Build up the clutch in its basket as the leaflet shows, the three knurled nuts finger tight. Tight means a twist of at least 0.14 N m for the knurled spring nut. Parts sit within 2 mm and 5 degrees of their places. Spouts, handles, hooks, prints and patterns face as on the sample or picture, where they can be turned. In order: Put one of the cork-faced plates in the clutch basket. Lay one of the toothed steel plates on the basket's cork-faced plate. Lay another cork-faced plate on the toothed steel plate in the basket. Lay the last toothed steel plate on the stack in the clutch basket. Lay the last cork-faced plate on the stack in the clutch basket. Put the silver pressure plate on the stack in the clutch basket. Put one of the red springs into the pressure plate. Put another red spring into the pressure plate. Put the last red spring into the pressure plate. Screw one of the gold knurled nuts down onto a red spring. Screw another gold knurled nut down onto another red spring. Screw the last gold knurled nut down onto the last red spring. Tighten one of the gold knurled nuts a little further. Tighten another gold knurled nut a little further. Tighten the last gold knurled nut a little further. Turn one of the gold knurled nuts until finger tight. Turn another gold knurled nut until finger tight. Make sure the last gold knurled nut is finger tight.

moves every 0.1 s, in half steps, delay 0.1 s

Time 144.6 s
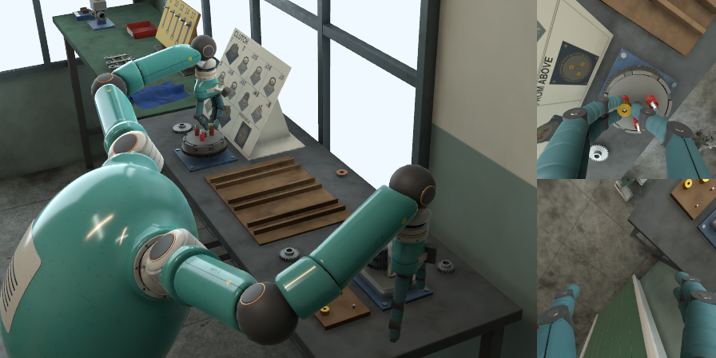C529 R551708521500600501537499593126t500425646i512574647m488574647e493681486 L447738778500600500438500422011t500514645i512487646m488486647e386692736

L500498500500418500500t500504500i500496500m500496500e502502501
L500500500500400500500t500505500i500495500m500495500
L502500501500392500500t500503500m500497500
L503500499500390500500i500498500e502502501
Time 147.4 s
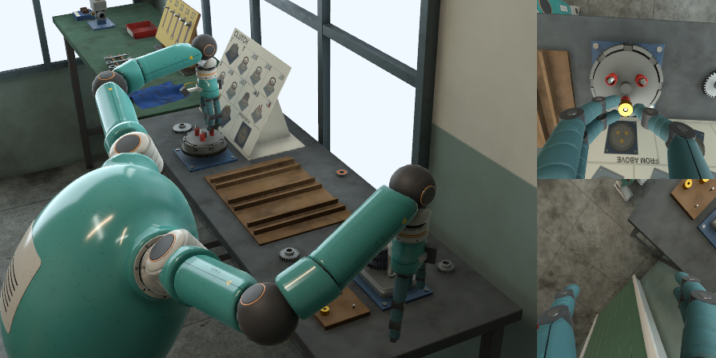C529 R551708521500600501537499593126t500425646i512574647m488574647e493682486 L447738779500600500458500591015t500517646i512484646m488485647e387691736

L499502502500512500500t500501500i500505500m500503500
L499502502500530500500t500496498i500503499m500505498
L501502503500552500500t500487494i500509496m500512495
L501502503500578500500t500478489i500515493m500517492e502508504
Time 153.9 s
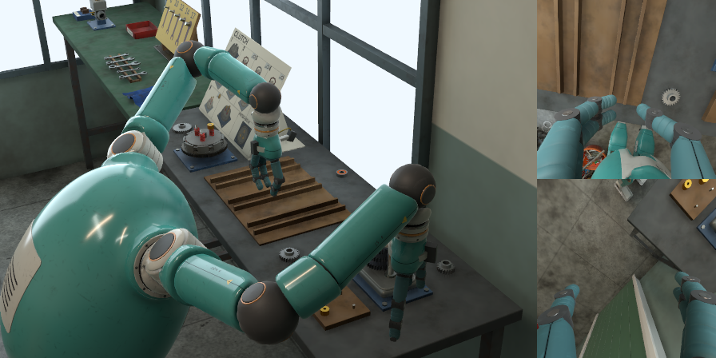C529 R551708522500600501537499593126t500425646i512574647m488574647e493681487 L492732667499600500558500419027t500523645i512478646m488479646e446668726

L545500399499450497500e577472420
L545502399501450498500e571476414
L543500398500448500500e565478408
L542500400498448499500e557482406
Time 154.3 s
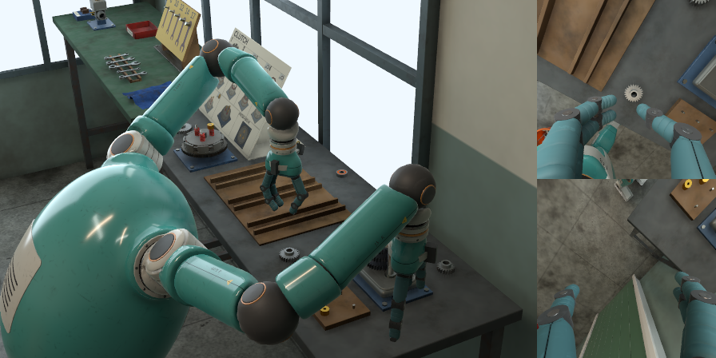C529 R551708522500600501537499593126t500425646i512574647m488574647e493681487 L503732642499600501587501451027t500523645i512478646m488479646e468661703

L542502400499450497500e549488404
L542504400501452498500e545494399
L544516401500456500500e540504399
L542528404498462499500
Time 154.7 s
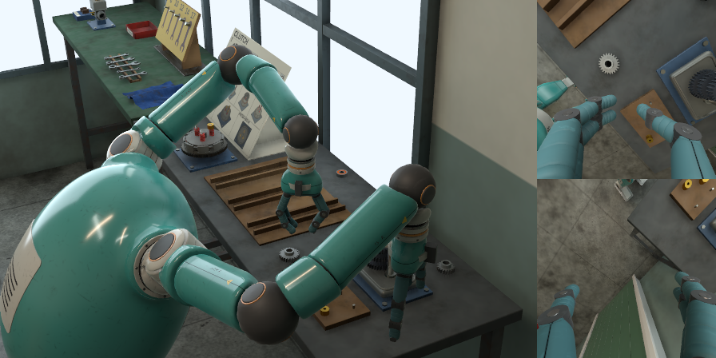C529 R551708522500600501537499593126t500425646i512574647m488574647e493681487 L511732623500600501598501482027t500523645i512478646m488479646e476659686

L538544411498472499500
L534554418498484499500
L528560435
L521556452499498497500
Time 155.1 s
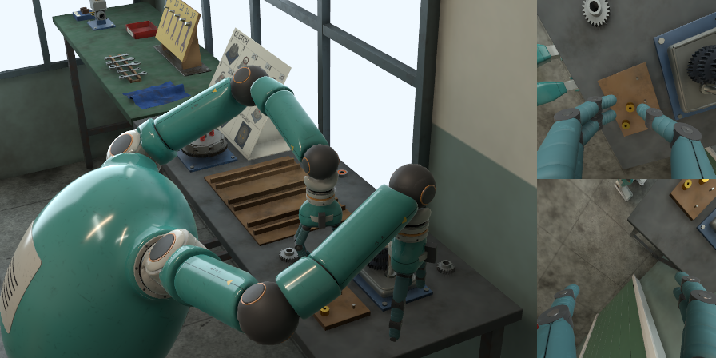C529 R551708522500600501537499593126t500425646i512574647m488574647e494682487 L520741603499600501600501504027t500523645i512478646m488479646e484665665

L512542475
L506526490500500500500
L501512498
hold
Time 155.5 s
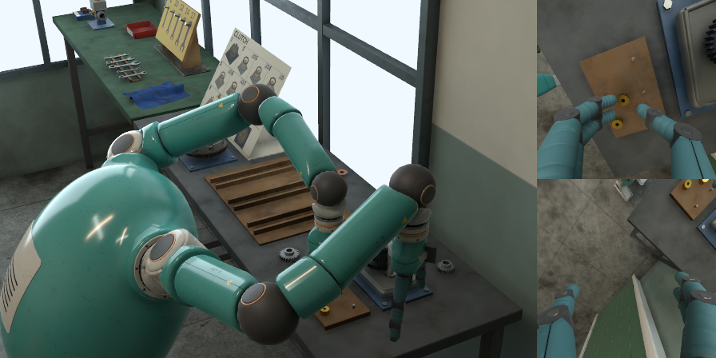C529 R551708522500600501537499593126t500425646i512574647m488574647e494682487 L523751596499600501600500505027t500523645i512478646m488479646e488672658

hold
L500500500
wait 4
L500502500
hold
hold
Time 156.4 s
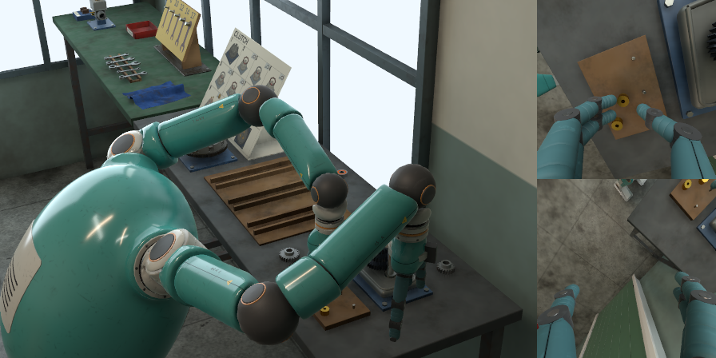C529 R551708522500600501537499593126t500425646i512574647m488574647e494682487 L523751596500600501600500505027t500523645i512478646m488479646e488672658

hold
L500504500
L497512501
L496520502
L498524503498500499500
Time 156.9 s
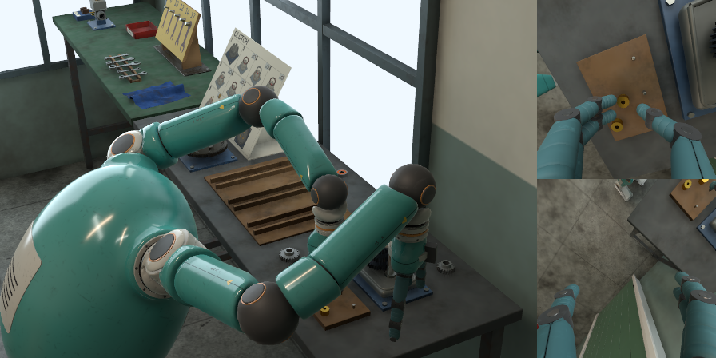C529 R551708522500600501537499593126t500425646i512574647m488574647e494682487 L523753596500600501600500505027t500523645i512478646m488479646e488673658

L499522502
L500516500
hold
hold
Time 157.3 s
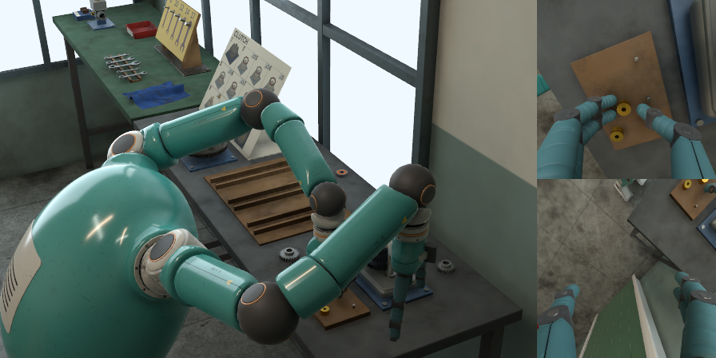C529 R551708522500600501537499593126t500425646i512574647m488574647e494682487 L523757596500600500600500505027t500523645i512478646m488479646e489675658

hold
Lt500495500i500504500m500504500
hold
Li500504500m500504500
Lt500495500i500505500m500504500
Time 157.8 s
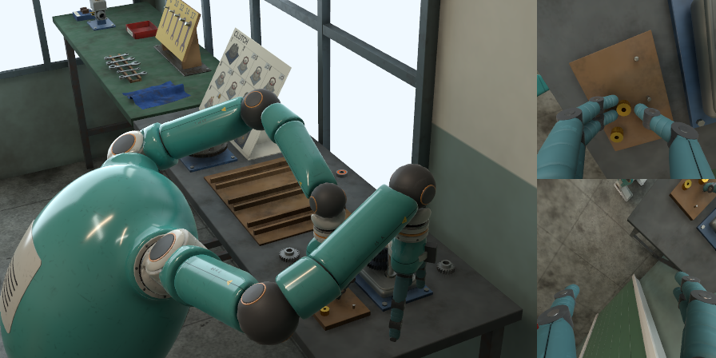C529 R551708522500600501537499593126t500425646i512574647m488574647e494682487 L523757596500600500600500505020t500519645i512481646m488481646e489675658

Lm500504500
Lt500495500i500505500m500504500
Lt500498500i500505500m500505500
Lt500499500i500501500m500501500
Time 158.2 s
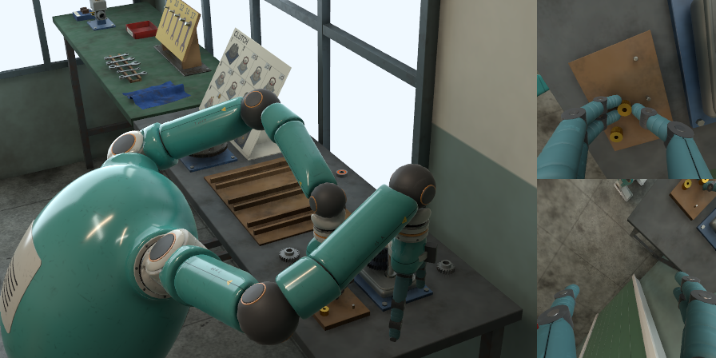C529 R551708522500600501537499593126t500425646i512574647m488574647e494682487 L523757596500600500600500505013t500515646i512485647m488485647e489675658

Lt500496498i500502499m500502499
Lt500492497i500504498m500504498
Lt500491496i500506497m500506497
hold
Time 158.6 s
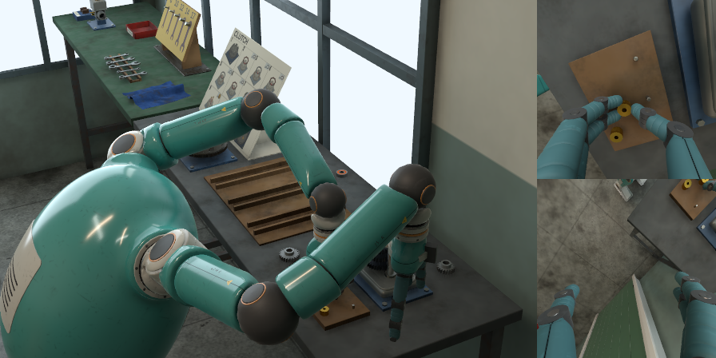C529 R551708522500600501537499593126t500425646i512574647m488574647e494682487 L523757596500600500600500505011t500514645i512487646m488486646e489675658

L500496500m500507498
L500488500
L498472503
L497458510
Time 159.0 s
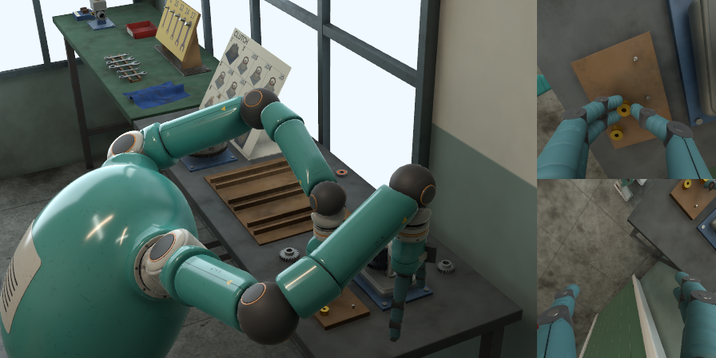C529 R551708522500600501537499593126t500425646i512574647m488574647e494682487 L523755596500600500600500505010t500513645i512487646m488486646e488674658

L490444524
L482434543500498500500t500496498i500503499m500505498
L474432561500492500500t500496499e468444560
L468436574502486501500e461448570
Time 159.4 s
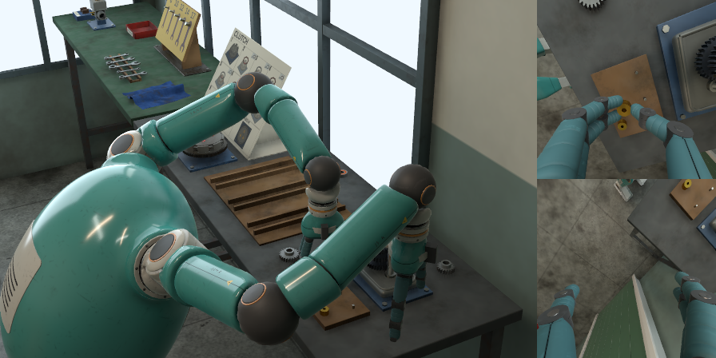C529 R551708522500600501537499593126t500425646i512574647m488574647e494682487 L520743603500600500600500506010t500514645i512487646m488486646e485667665

L466440582502476501500e464468586
L463444583500466500500t500493498i500504499e468488595
L463454587500456500500t500493497m500505498e465496595
L462468593500450500500t500492497i500505499m500506498e461504595
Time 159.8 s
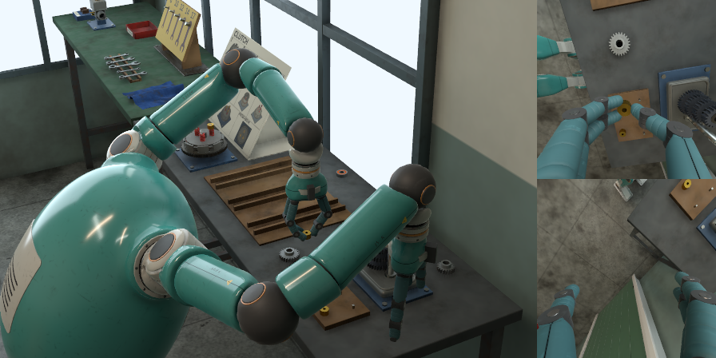C529 R551708522500600501537499593126t500425646i512574647m488574647e493681487 L512730621501600500596499527010t500514645i512487646m488486646e477659683

L460482597500448500500e451504592
L460494597501448503500i500506498e444502585
L460498597501448503500t500494498i500505498m500506498e442512584
L459500599502448501500t500495498i500504498m500505498e436518583
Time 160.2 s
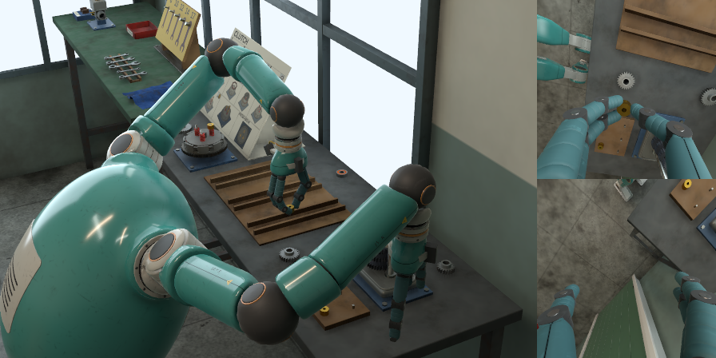C529 R551708522500600501537499593126t500425646i512574647m488574647e493681487 L503727642500600500578500562010t500513645i512487646m488486646e466660704

L459500599500446500500
L459500599500446500500
L457500598502448501500t500494498m500506498e421530568
L457500598502448501500
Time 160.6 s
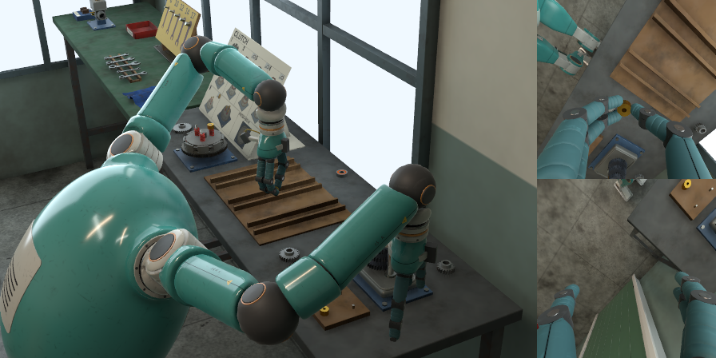C529 R551708522500600501537499593126t500425646i512574647m488574647e494682487 L493727664501600500547500588010t500514645i512487646m488486646e450664721

L459500599500448500500t500493497
L459498599500448500500t500494498i500504499m500505498
L457500598502448501500t500495498i500503499
L455500597502448501500
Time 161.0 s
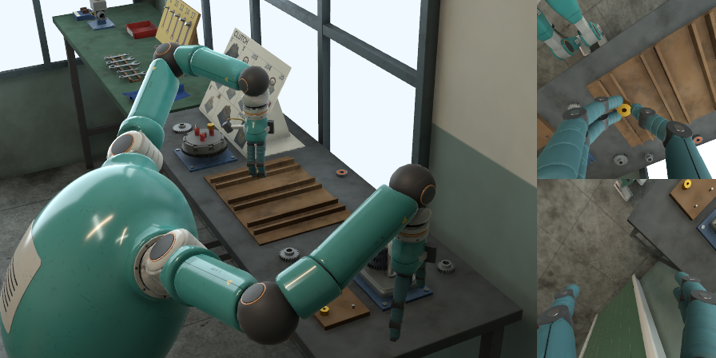C529 R551708522500600501537499593126t500425646i512574647m488574647e494682487 L483726688501600500504500600010t500514645i512487646m488486646e425673735

L454500596500448500500t500494498i500504499
L452500595500448500500
L452500595502448501500t500495498i500503499
L452498595502448501500i500504499
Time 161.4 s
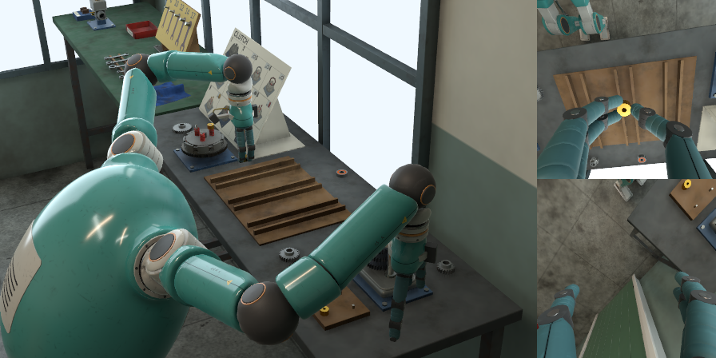C529 R551708522500600501537499593126t500425646i512574647m488574647e494682487 L472726709501600500465500594010t500513645i512487646m488486646e405682739

L451498596502446501500t500494497m500506498
L450498594500446500500t500495498m500505499
L450500594500448500500t500494497m500506498
L452500595500448500500t500495498m500505498
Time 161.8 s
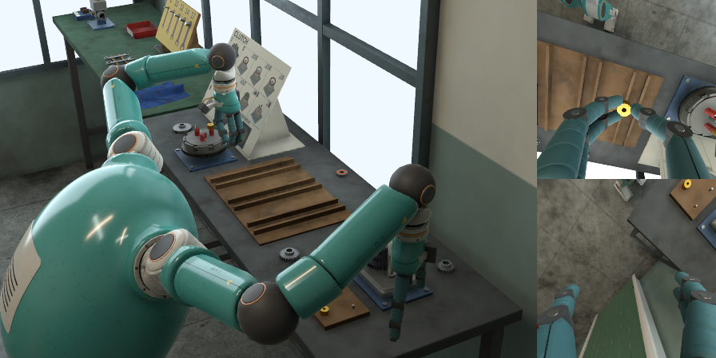C529 R551708522500600501537499593126t500425646i512574647m488574647e494682487 L462726728500600500434501575010t500513645i512487647m488486646e393688738

L452500595502448501500
L452500595502448501500t500494498m500506498
L450500594500452500500t500493498i500505498e467496485
L450498594500458500500m500507498e474484485
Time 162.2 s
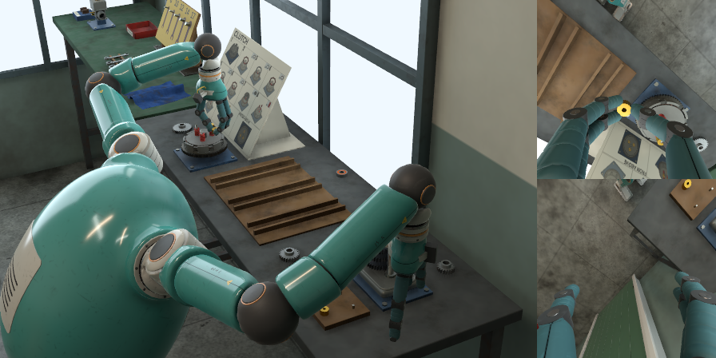C529 R551708522500600501537499593126t500425646i512574647m488574647e494682487 L451726748500600500410500544010t500513645i512487647m488486646e382691735

L452498595502468501500t500495498i500504498m500505498
L453500593502476501500
L458502584503486499500t500494498m500506498
L465504572t500493497i500505498
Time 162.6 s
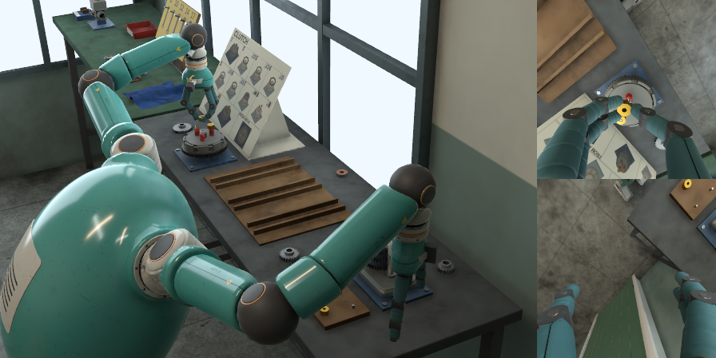C529 R551708522500600501537499593126t500425646i512574647m488574647e493681487 L441726769500600500403500523010t500514645i512487646m488486646e379688733

L474506552t500492497
L484510532
L493510517
Lm500507497
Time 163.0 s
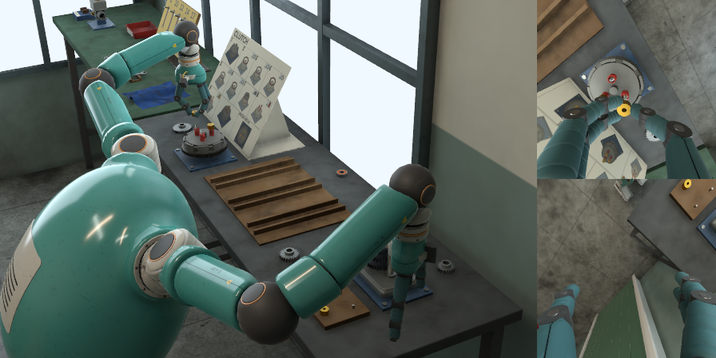C529 R551708522500600501537499593126t500425646i512574647m488574647e493681487 L435728779500600500402500522010t500513645i512487646m488486646e379687733

hold
hold
hold
Lt500495498i500503499m500504498
hold
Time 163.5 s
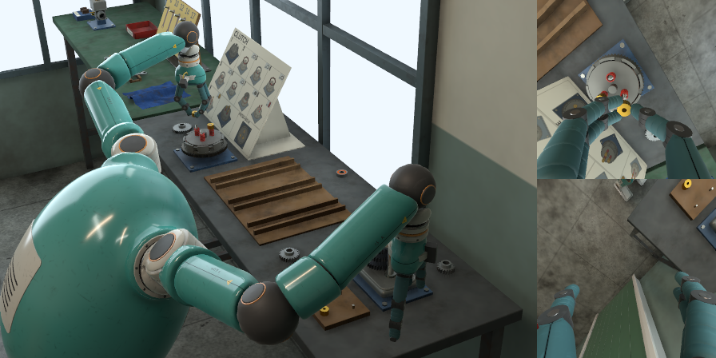C529 R551708522500600501537499593126t500425646i512574647m488574647e493681487 L435728780500600501402500522009t500513645i512487646m488486646e379687733

hold
L501506498500484500500m500505499e499506502
L501514498500466500500
L501522498498448499500
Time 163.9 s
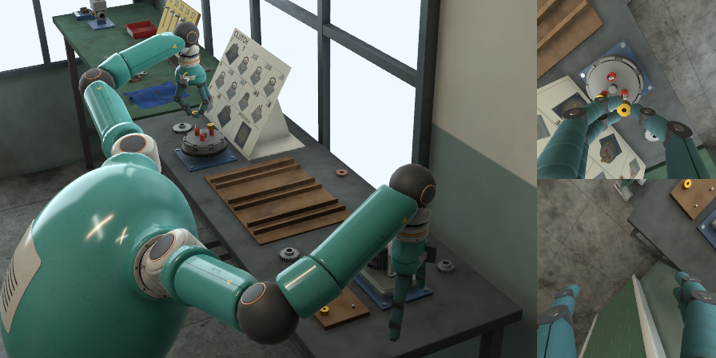C529 R551708522500600501537499593126t500425646i512574647m488574647e493681487 L435729779500600501401500517010t500513645i512487646m488486646e379688733

L499526497498438499500
L498524499500454500500
L500524500500476500500
L500520500500490500500
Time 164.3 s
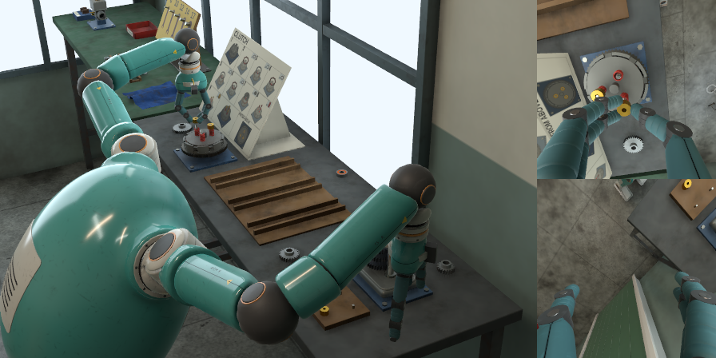C529 R551708522500600501537499593126t500425646i512574647m488574647e493681487 L435734779500600500403500478010t500513645i512487646m488486646e378687732

L500516500e497508501
hold
hold
Lt500494498i500504499m500506498
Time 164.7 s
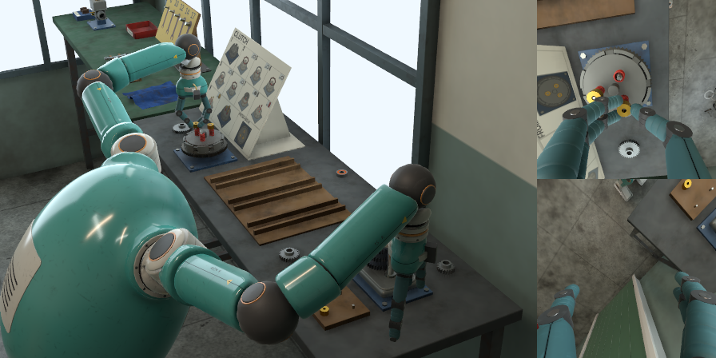C529 R551708522500600501537499593126t500425646i512574647m488574647e493681487 L435737779500600500403500475010t500513645i512487646m488486646e378688732

Lt500493497m500507497
Lt500491496i500506498m500509496
Lt500487494i500509496m500512495
L500500500500506500500
L499500502500530500500i500509497
L499500502500558500500t500489496i500507498m500510497
L499500502500584500500e502502501
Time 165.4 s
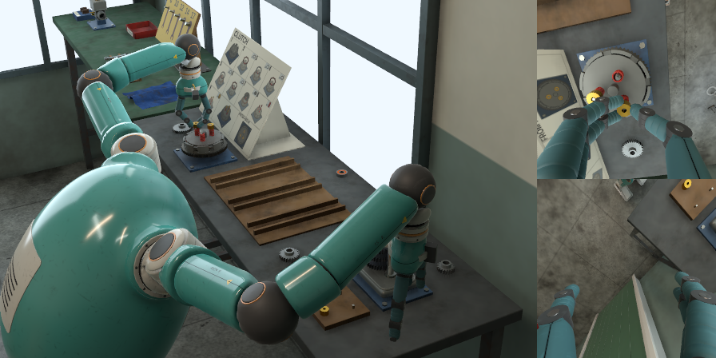C529 R551708522500600501537499593126t500425646i512574647m488574647e493681487 L435737779500600500401500485008t500513645i512488646m488487646e378688732

L501500503499602502500m500510496
L502500501499608502500t500492497i500505498m500508497e506508506
L502500501500610500500
L502500501500612500500t500490496i500506498
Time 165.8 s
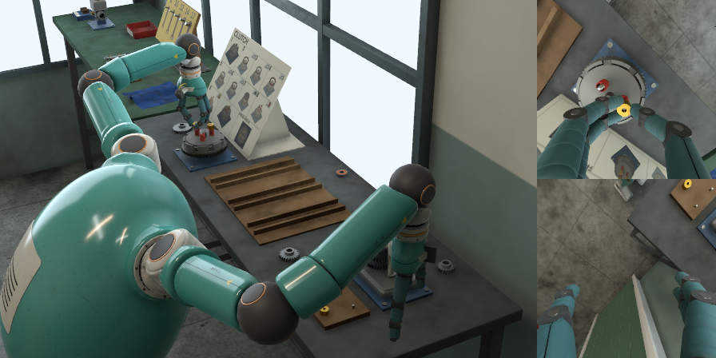C529 R551708522500600501537499593126t500425646i512574647m488574647e493681487 L435737780500600500415500553009t500513645i512488646m488487646e378689733

L503500499500612500500t500491496i500505498e503502502
L503500499500610500500
L503500499500610500500t500489495i500506497m500509496
L503500499500612500500t500488494i500507497m500510496e500504500
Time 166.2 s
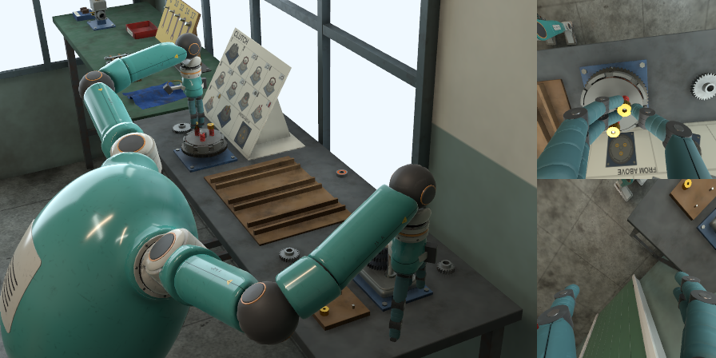C529 R551708522500600501537499593126t500425646i512574647m488574647e493681487 L436737780500600500492500600009t500513645i512488646m488487646e379689733

L504500498500612500500t500486494i500508497m500511496
L502498497500610500500e502508504
L502498497502610501500
L502500497500612500500m500510496
